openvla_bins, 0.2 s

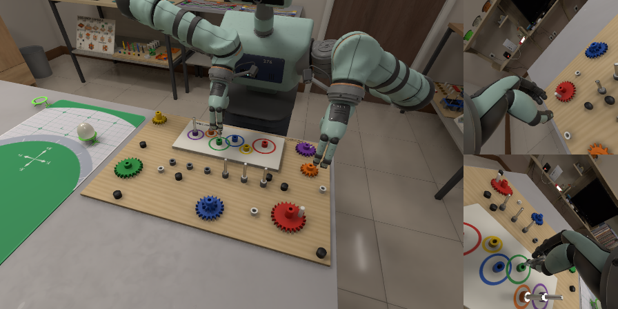R -34 -80 671, -3 74 67, -30 64 -71, 2, tips 13 31 104, 20 46 105, 6 45 106. L 185 4 511, -3 74 67, 29 -64 71, 22, tips 13 -22 104, 20 -57 105, 5 -56 105. Base. Camera 482, 3 -74 -67

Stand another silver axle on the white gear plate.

128 130 130 128 128 128 0 128 128 128 128 128 128 128 128 128 128 128 128 128 128 128 71 128 128 128 128 128 128 128 128 128 128 128 128
